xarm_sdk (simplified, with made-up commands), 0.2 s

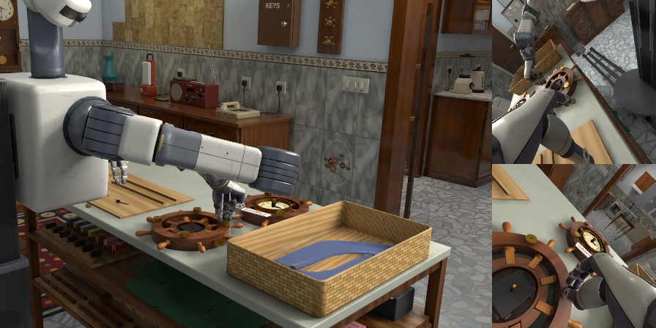R 515 -77 61, 5 1 -100, 95 30 5, 6, tips 25 36 125, 24 58 126, 6 56 123, -10 41 66, -21 39 59. L 357 282 132, 0 0 -100, 0 100 0, 96, tips 15 12 123, 24 -101 126, 6 -106 126, -10 -40 66, -22 -39 60. Base. Camera -483 -1149 599, 69 68 -25, 71 -70 3
right.set_servo_cartesian([514.6, -77.4, 61.2, 177.3, 0.3, 107.5])
right.set_gripper_position(54)
right.move_thumb(24.5, 35.9, 124.5)
right.move_index(24.1, 57.8, 125.6)
right.move_middle(5.8, 56.2, 123.3)
right.move_ring(-9.9, 40.5, 66.0)
right.move_little(-21.4, 38.8, 59.5)
left.set_servo_cartesian([356.7, 281.9, 132.0, -179.9, 0.1, 179.8])
left.set_gripper_position(850)
left.move_thumb(15.2, 12.1, 123.0)
left.move_index(23.7, -101.3, 125.7)
left.move_middle(6.3, -106.0, 125.6)
left.move_ring(-9.9, -40.3, 65.9)
left.move_little(-21.6, -38.6, 59.6)
base.move(0.0, 0.0, 0.0)

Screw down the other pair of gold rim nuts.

right.set_servo_cartesian([508.3, -83.1, 34.3, 179.8, -0.1, 106.9])
right.set_gripper_position(117)
right.move_thumb(14.1, 36.4, 124.5)
right.move_index(23.5, 57.9, 125.6)
right.move_middle(7.2, 70.9, 132.0)
right.move_ring(-10.0, 40.6, 65.7)
right.move_little(-21.2, 38.8, 59.5)
left.set_servo_cartesian([359.8, 280.7, 130.9, -180.0, -0.1, 179.8])
left.move_thumb(14.7, 12.2, 123.3)
left.move_index(24.0, -105.4, 123.7)
left.move_middle(6.3, -106.2, 125.6)
left.move_ring(-10.0, -40.3, 65.7)
left.move_little(-21.3, -38.6, 59.6)
